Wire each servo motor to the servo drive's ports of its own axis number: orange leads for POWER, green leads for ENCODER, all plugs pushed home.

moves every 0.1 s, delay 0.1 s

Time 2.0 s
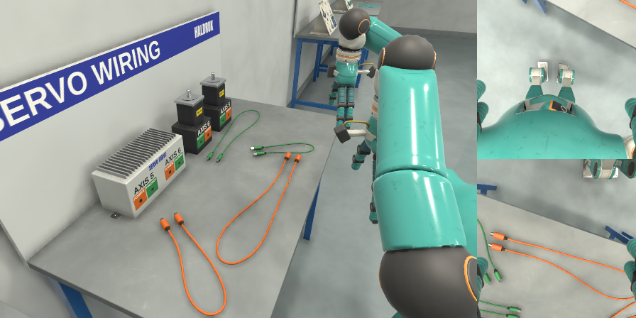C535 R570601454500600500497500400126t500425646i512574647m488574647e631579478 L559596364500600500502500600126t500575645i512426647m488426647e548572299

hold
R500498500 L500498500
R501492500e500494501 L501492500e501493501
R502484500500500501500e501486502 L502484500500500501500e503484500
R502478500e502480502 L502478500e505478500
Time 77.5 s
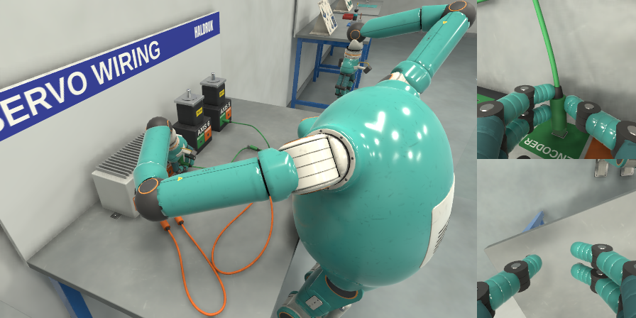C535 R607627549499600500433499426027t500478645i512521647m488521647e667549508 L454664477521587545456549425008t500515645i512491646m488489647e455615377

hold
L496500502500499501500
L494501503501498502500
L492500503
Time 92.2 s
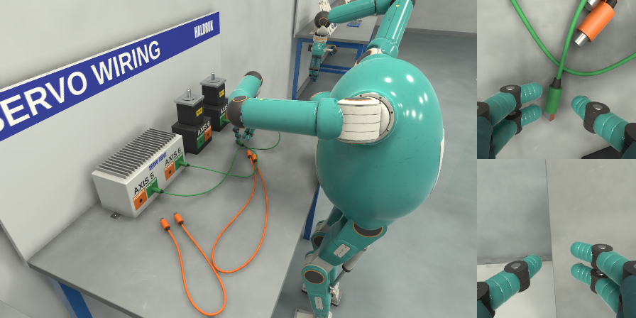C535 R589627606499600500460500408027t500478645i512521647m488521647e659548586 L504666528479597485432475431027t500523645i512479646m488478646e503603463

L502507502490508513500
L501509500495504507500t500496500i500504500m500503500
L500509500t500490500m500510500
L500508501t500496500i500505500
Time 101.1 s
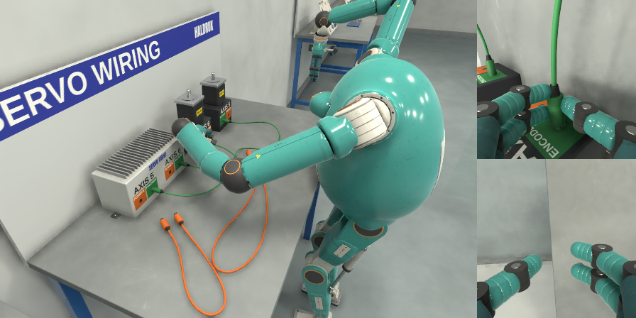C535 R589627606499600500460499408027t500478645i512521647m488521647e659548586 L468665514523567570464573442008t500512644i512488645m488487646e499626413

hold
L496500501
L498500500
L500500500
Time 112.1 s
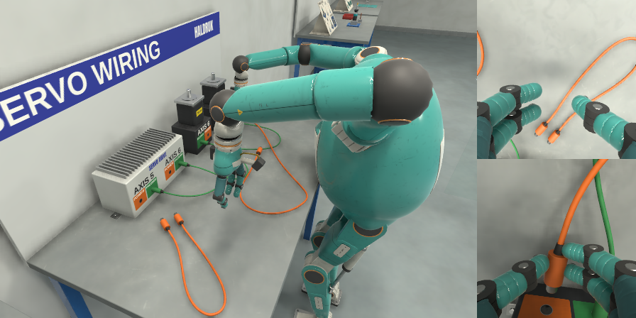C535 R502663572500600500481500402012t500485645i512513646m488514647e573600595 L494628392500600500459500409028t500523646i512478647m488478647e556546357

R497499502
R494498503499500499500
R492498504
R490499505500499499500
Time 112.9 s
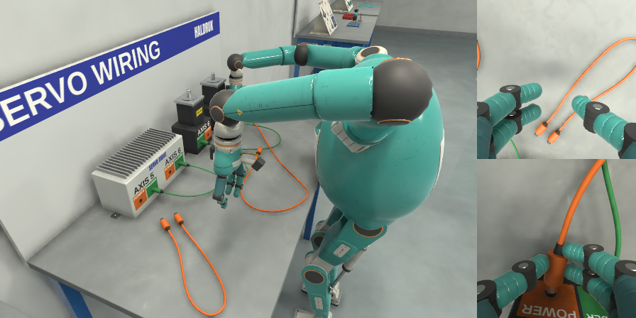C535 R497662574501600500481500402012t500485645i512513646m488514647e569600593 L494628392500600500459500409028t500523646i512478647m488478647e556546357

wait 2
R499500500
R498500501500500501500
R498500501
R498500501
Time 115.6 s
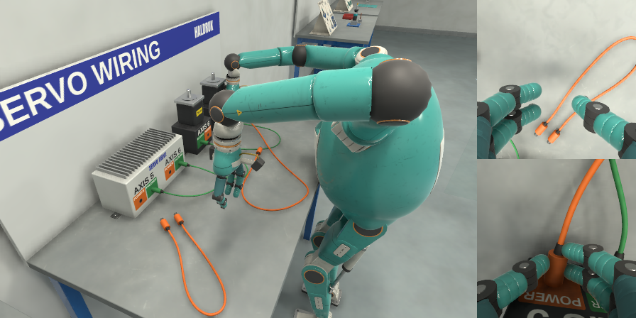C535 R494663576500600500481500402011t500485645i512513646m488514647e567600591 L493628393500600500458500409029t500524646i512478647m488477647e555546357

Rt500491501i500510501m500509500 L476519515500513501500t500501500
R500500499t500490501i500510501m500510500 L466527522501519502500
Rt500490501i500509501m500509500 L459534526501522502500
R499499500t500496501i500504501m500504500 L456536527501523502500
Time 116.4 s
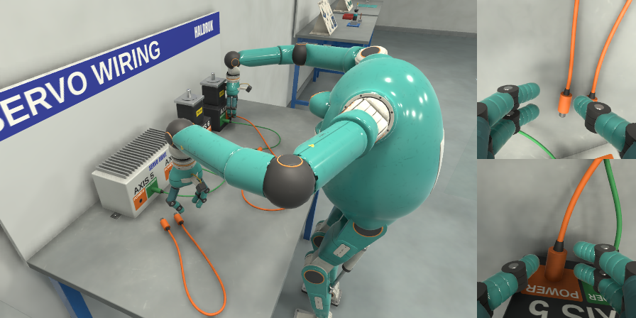C535 R495659576500600500481500402032t500475646i512524647m488524646e567599591 L464654412499600504418501442031t500525646i512476647m488476647e521587358

R523479491e515487514 L479525513
R532481487 L486518509
R541484488 L493509505
R546485493
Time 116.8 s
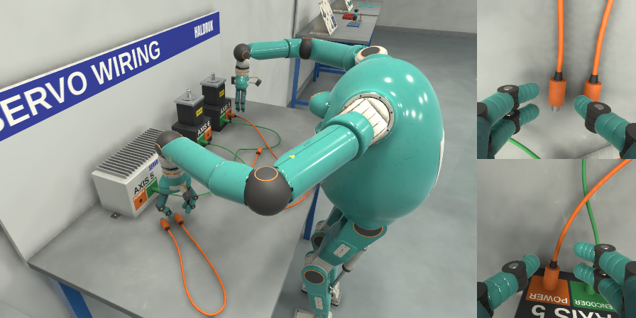C535 R506651571500600500481500402032t500475646i512524647m488524646e574595597 L455664418498600504416500446031t500525646i512476647m488476647e513599365

R549486503 L500500500
R551487513
R551487522
R552486528
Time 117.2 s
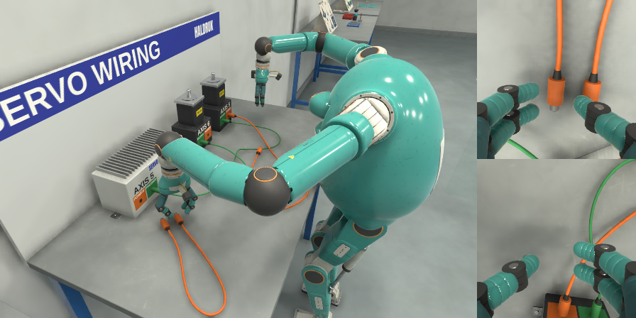C535 R527644573499600500481500402032t500475646i512524647m488524646e591590606 L455664418497600504416500446031t500525646i512476647m488476647e512600366

R552486530e561476511
R552486530e561472504
R552487530
R552486530
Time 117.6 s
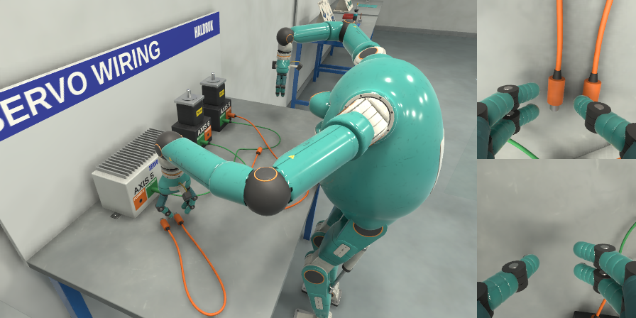C535 R550638586500600500481500402032t500475646i512524647m488524646e618580610 L455664418497600504416500446031t500525646i512476647m488476647e513600366

R551486530
R550486530
R549486529
R547487527
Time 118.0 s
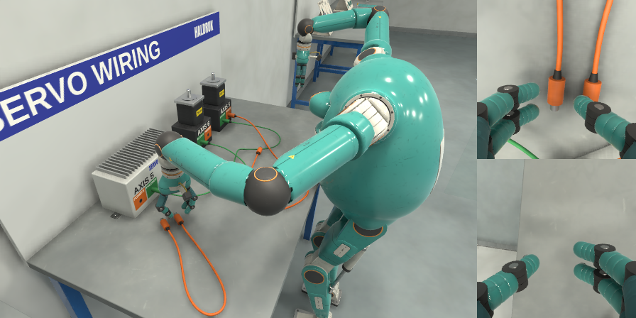C535 R573632599500600500481500402032t500475646i512524647m488524646e645566602 L455664418497600504416500446031t500525646i512476647m488476647e513600366

R538490522
R528492517
R515496509
R505499503
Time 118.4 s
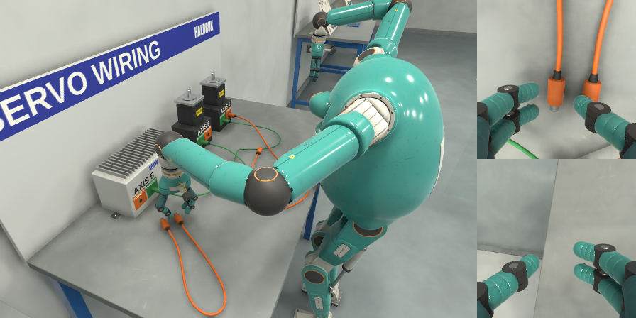C535 R588628607500600500481500402032t500475646i512524647m488524646e659555590 L455664418497600504416500446031t500525646i512476647m488476647e513600366

hold
hold
L501503500500501500500
L501507499
L501512499500502500500e500501500
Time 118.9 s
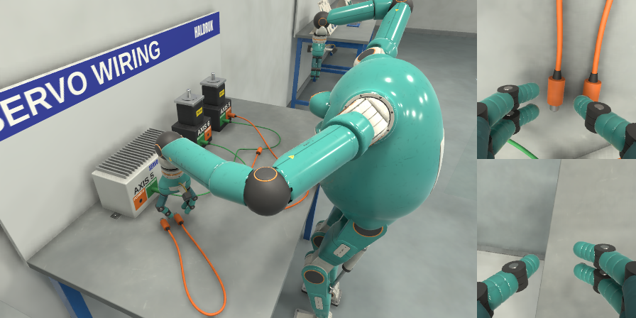C535 R589628607500600500481500402032t500475646i512524647m488524646e660555590 L455664418497600504416500446031t500525646i512476647m488476647e513600366

L501514499500502500500
L501513499
L501512499500501500500t500495500i500504500m500505500
L500509500i500505500m500506500
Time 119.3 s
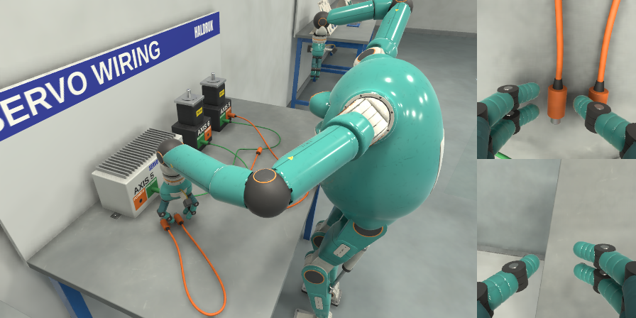C535 R589628607500600500481500402032t500475646i512524647m488524646e660555590 L456670418497600504415500448031t500525646i512476647m488476647e513601366

L500507500t500494500i500505500m500506500
L500505500t500494500i500505500m500506500
L500503500t500495500i500505500m500506500
Lt500494500i500505500m500506500
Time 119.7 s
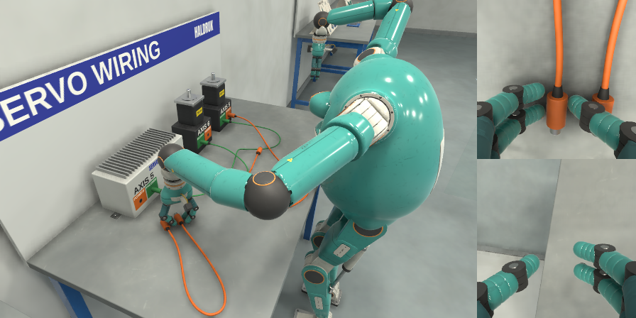C535 R589628607500600500481500402032t500475646i512524647m488524646e660555590 L456673417497600504414500449020t500518646i512481646m488482647e513602366

Lt500500499i500505500m500501499
Lt500498499i500501500m500503499
Lt500490496i500506498m500509496
Lt500481492i500511495m500515494
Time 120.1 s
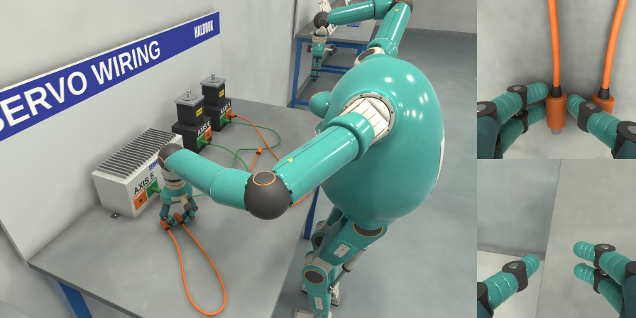C535 R589628607500600500481500402032t500475646i512524647m488524646e660555590 L456672418497600504414500449017t500518646i512484647m488484647e513602366

Lt500476489i500516494m500520492
L500501500
Lm500520492
Li500515494
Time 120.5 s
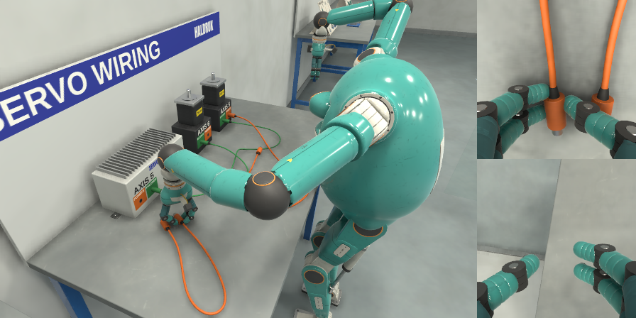C535 R589628607500600500481500402032t500475646i512524647m488524646e660555590 L456673417497600504414500449012t500514645i512486646m488485647e513603366

L500500500
L500498500
L500494500t500481491i500513495m500518493
L500487500t500485494i500510497m500514495
L500480500
L500476500i500510496
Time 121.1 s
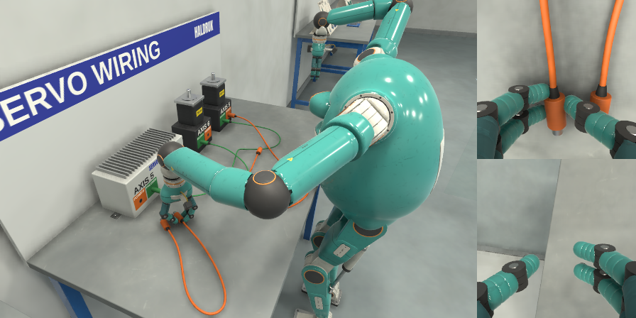C535 R589628607500600500481500402032t500475646i512524647m488524646e660555590 L456670417497600504414500449012t500514645i512486646m488485647e513601366

L500478500
L500487500
hold
L500499500
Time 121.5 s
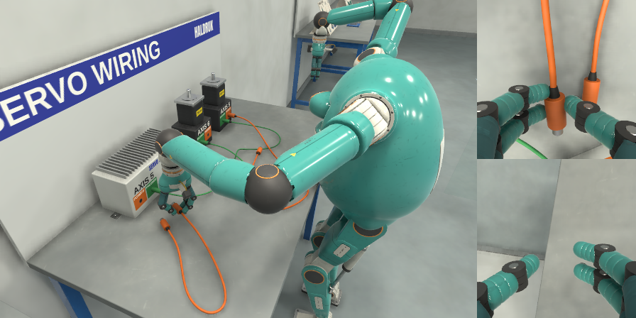C535 R589628607500600500481500402032t500475646i512524647m488524646e660555590 L456662417497600504414500449012t500515645i512486646m488485647e513598365

hold
hold
L501495503
L503489508500499500500
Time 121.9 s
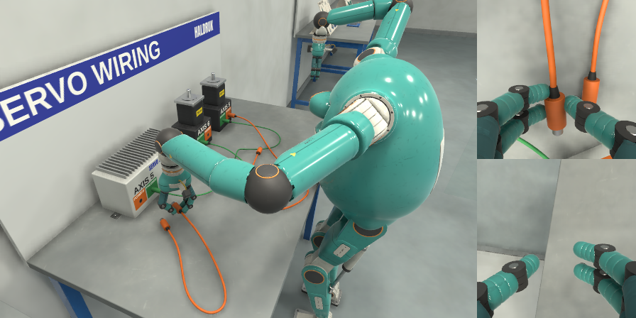C535 R589628607500600500481500402032t500475646i512524647m488524646e660555590 L456661418497600504414500449012t500515645i512486646m488485647e513597365

L506480515500497500500
L509473522500496500500
L512472530500496499500
L514478538500495499500
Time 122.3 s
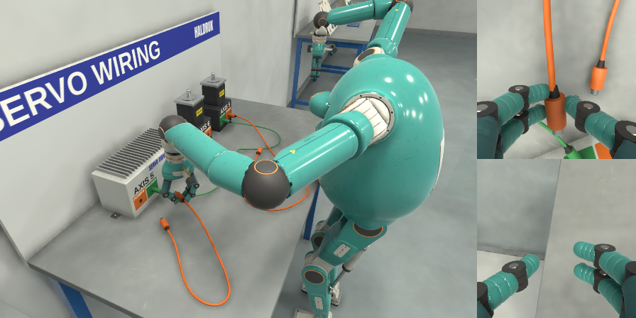C535 R589628607500600500481500402032t500475646i512524647m488524646e660555590 L458653424497600504416500445012t500515645i512486646m488485647e511595367

L517487545500494499500
L519495550500494500500
L520500553500493500500
L520501553501493500500
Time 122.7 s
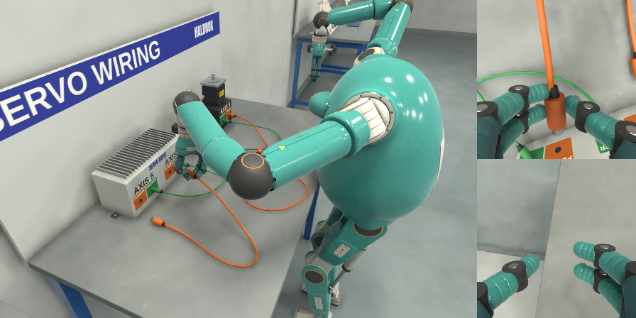C535 R589628607500600500481500402032t500475646i512524647m488524646e660555590 L466647443496600504421500439012t500515645i512486646m488485647e505598376

L520501553501493500500
L520501554500493499500e482507542
L520501554500493499500
L520501554501493500500
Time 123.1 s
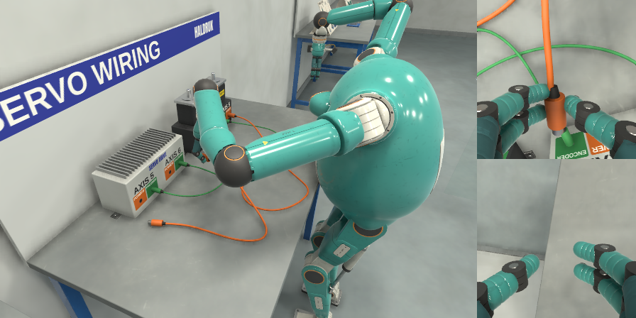C535 R589628607500600500481500402032t500475646i512524647m488524646e660555590 L475647466496600504428500430012t500515645i512486646m488485647e496602393

L520502554501493500500
L520501554500493500500e491498550
L520501554500493500500e493491550
Re502503500 L520501553500494500500t500483492i500511496m500516494e498494551
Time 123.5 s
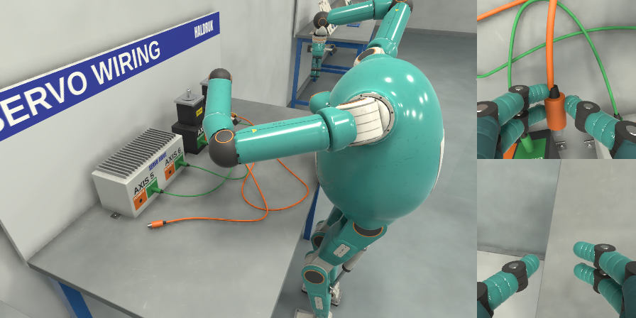C535 R589628607500600500481500402032t500475646i512524647m488524646e660555590 L484648490495600503436500423012t500515645i512486646m488485647e492604415

L519502552501494500500t500484493i500510496m500515494
L516504549501494500500
L508510541500495500500t500483492i500511496
L499516531500496500500t500484493i500510496
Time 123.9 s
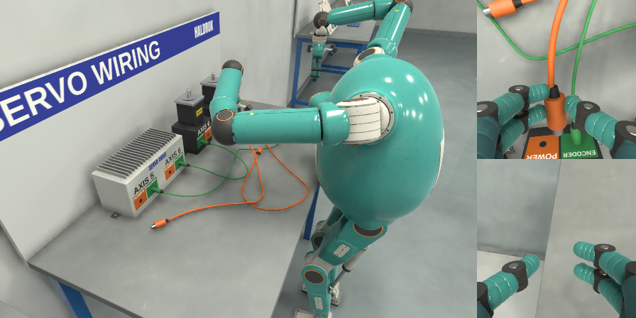C535 R589628607500600500481500402032t500475646i512524647m488524646e660555590 L492649512495600503444499417012t500515645i512486646m488485647e493603437

L489522521501497501500t500483492i500511496
L482526513501498501500t500481491i500512495m500517493
L480524509t500479490i500514494m500519492
L481519508t500478489i500515494m500520492
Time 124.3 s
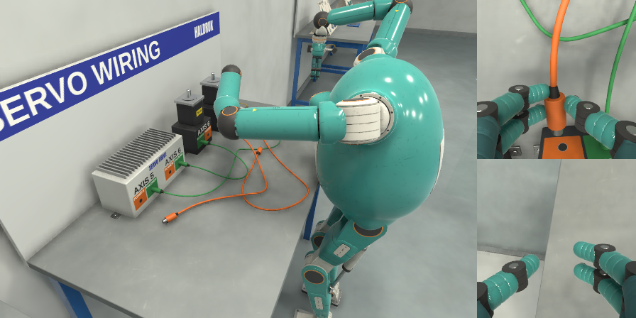C535 R589628607500600500481500402032t500475646i512524647m488524646e660555590 L489658523494600503448499415012t500515645i512486646m488485647e496606447

L486513506
L490506504t500481491i500513495m500518493
L495502502t500485493i500510496m500515494
hold
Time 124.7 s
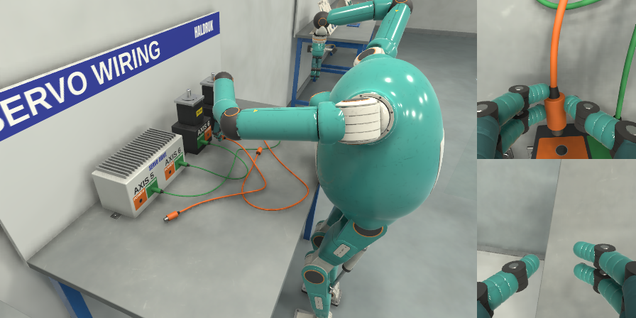C535 R589628607500600500481500402032t500475646i512524647m488524646e660555590 L482664525494600503448499415012t500514645i512486646m488485647e498608450

L500500500500499500500
hold
hold
L497499501
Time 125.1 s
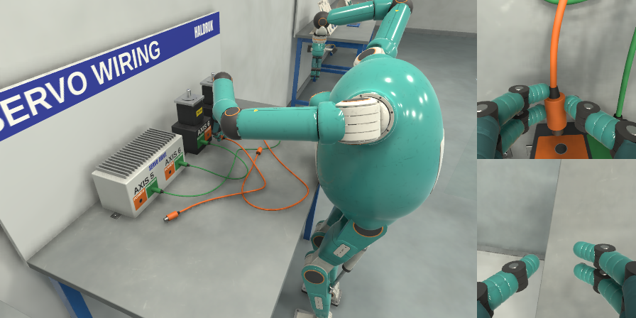C535 R589628607500600500481500402032t500475646i512524647m488524646e660555590 L482664525494600503448499414012t500515645i512486646m488485647e498608450

L494499502
L491499503500500499500
L490499503
L492500502
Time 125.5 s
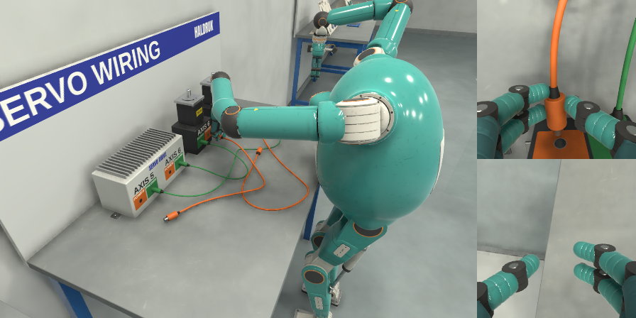C535 R589628607500600500481500402032t500475646i512524647m488524646e660555590 L480664526494600503448499414012t500515645i512486646m488485647e498607452

L495500502
hold
hold
hold
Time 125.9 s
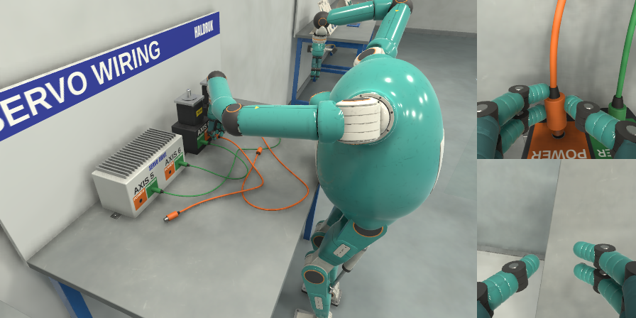C535 R589628607500600500481500402032t500475646i512524647m488524646e660555590 L477664527495600503448500414012t500515645i512486646m488485647e499607453

L499501500
L498501500
L498501500500501500500
L498500501
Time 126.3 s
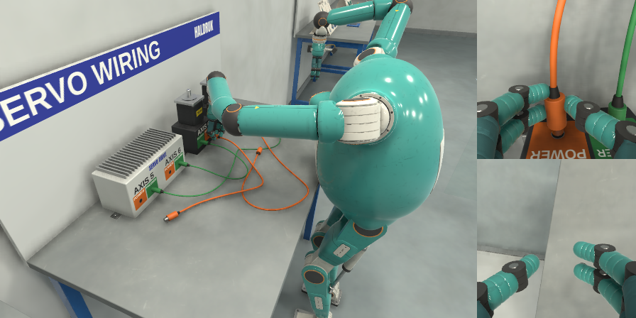C535 R589628607500600500481500402032t500475646i512524647m488524646e660555590 L477664527495600503448500414012t500515645i512486646m488485647e499607453

L496500502
L495500502
L495500503
L494499503t500482492i500512496m500516494
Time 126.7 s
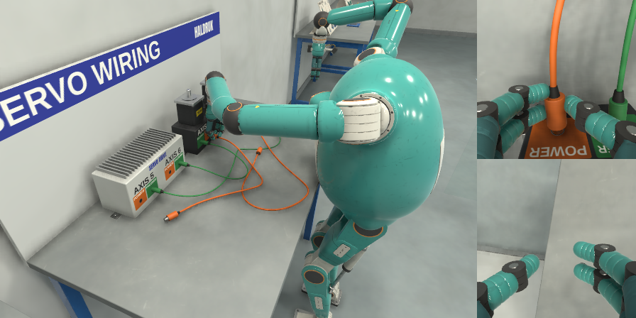C535 R589628607500600500481500402032t500475646i512524647m488524646e660555590 L475664528495600503448500415012t500515645i512486646m488485647e499606454

L493499503t500480491i500513495m500518493
L492500503t500478489i500515494m500519492
L491500504
R499500501 L490499504
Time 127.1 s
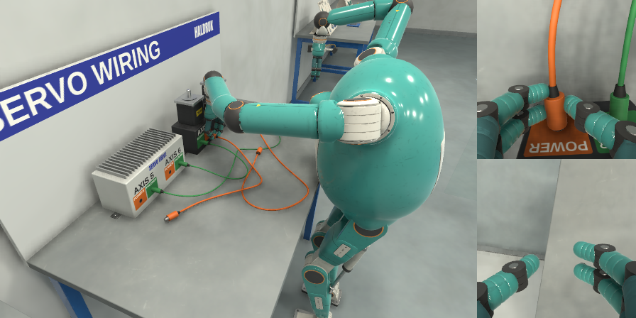C535 R589628607500600500481500402032t500475646i512524647m488524646e660555590 L474664528495600502448500415012t500514645i512486646m488485647e500606456

L492500503
hold
L496500502
L498500501
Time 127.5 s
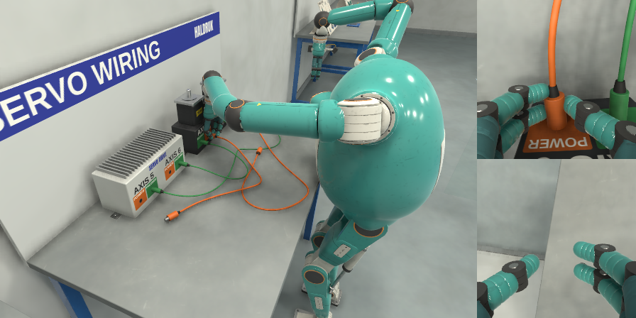C535 R589628607500600500481500402032t500475646i512524647m488524646e660555590 L474664529496600502447500415012t500514645i512486646m488485647e501605457

L500500500
L502500499
L502500499
Lt500484493i500511496m500515494
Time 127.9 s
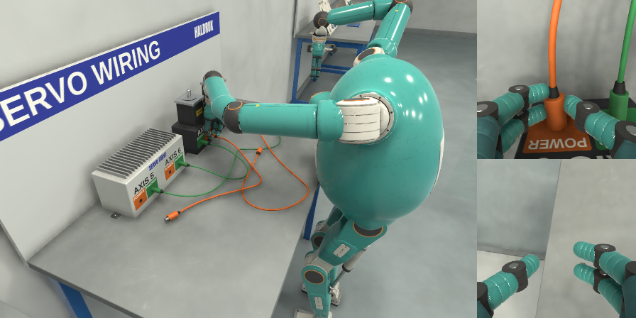C535 R589628607500600500481500402032t500475646i512524647m488524646e660555590 L474664529495600503448500415012t500514645i512486646m488485647e500606456

Lt500483492i500512495m500516494
Lt500480491i500513495m500518493
Lt500480490i500514494
Lt500487494i500509496m500512495
L501500500t500500498i500498499m500501498
Lt500509500i500491500m500493499
L500500500t500510501i500490501m500492500
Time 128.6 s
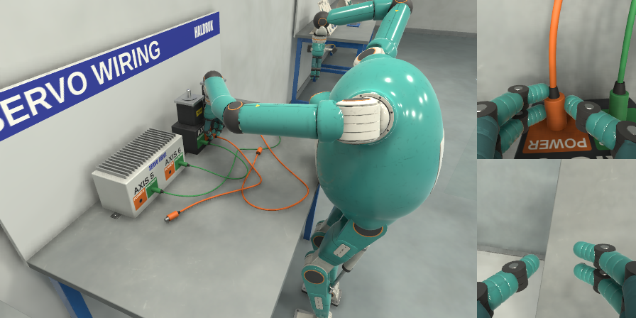C535 R589628607500600500481500402032t500475646i512524647m488524646e660555590 L474664529495600503448500415014t500516645i512485646m488484647e500606456

L500499500t500510501i500491501m500492500
L500498500t500505501i500496501m500496501
L501494500t500501500m500499500
L503488499
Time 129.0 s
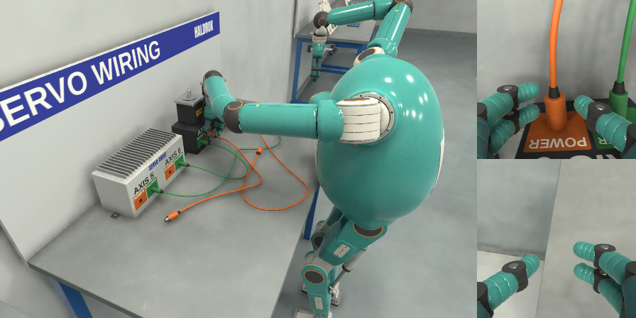C535 R589628607500600500481500402032t500475646i512524647m488524646e660555590 L474663529495600503448500415033t500526646i512476647m488476647e500606456

L508482496
L515479493499500499500
L524478489e493491485
L532479485
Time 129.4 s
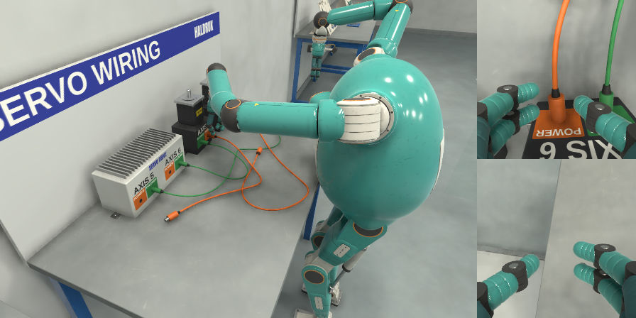C535 R589628607500600500481500402032t500475646i512524647m488524646e660555590 L479655526495600502448499415032t500525646i512476647m488476647e498603453

L531483477500496499500
L524489470499492499500
L508494460499487499500
L493498453500482499500
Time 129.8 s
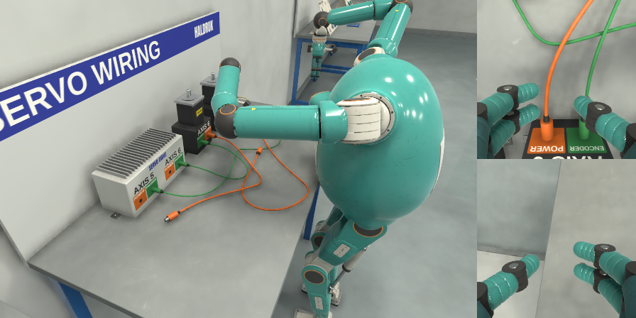C535 R589628607500600500481500402032t500475646i512524647m488524646e660555590 L490648515495600502455499411032t500525646i512476647m488476647e494602442

L482501447500478499500
L476503444500476499500
L474504443500475499500
L475504443500475499500
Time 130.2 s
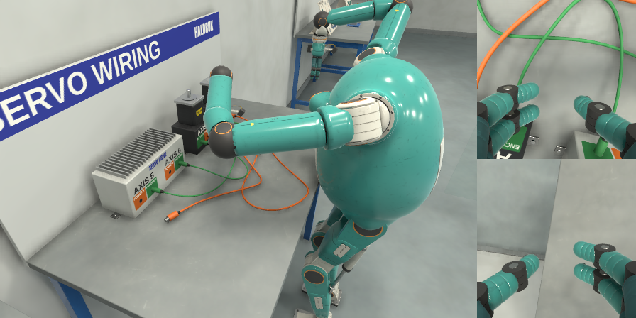C535 R589628607500600500481500402032t500475646i512524647m488524646e660555590 L482649492495600501487500401032t500525646i512476647m488476647e492604421

L475503443499475500500e507495452
L474503444499475500500
L474503444500476500500
L474503443500476500500
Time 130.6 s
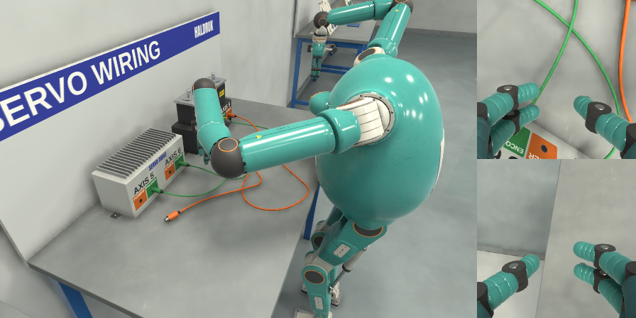C535 R589628607500600500481500402032t500475646i512524647m488524646e660555590 L470651467495600499525500403032t500525646i512476647m488476647e494603400

L475503443500476500500
L475504445500476500500
L477508449500479500500
L480512455500484500500
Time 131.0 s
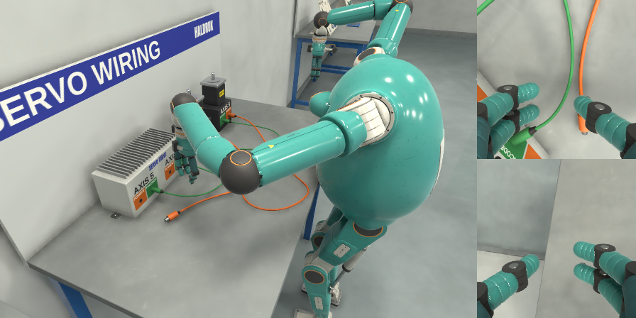C535 R589628607500600500481500402032t500475646i512524647m488524646e660555590 L459652443496600497558500418032t500525646i512476647m488476647e501601383

L483517463500490500500
L486521471499495500500
L491521479499498501500
L494517486
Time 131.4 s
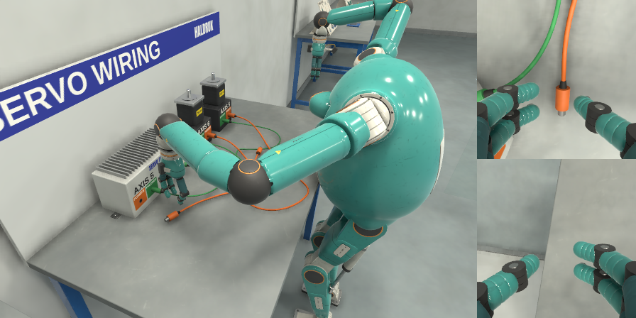C535 R589628607500600500481500402032t500475646i512524647m488524646e660555590 L452660427497600496568500427032t500525646i512476647m488476647e505602376

L497509493
L499503498500500500500
hold
hold
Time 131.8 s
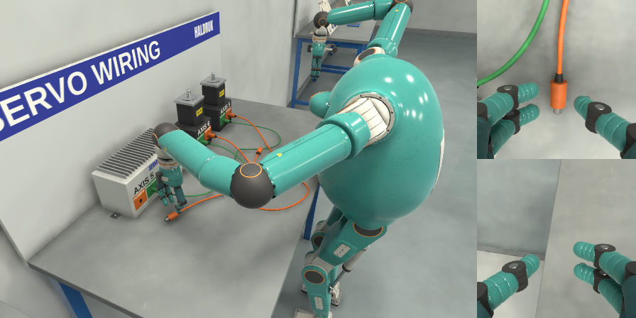C535 R589628607500600500481500402032t500475646i512524647m488524646e660555590 L451664425496600496568500427032t500525646i512476647m488476647e506603375

L501505500
L501511500500499500500
L501516499
L501516499t500496500i500505500m500504500e500503500
L501514500t500495500m500505500
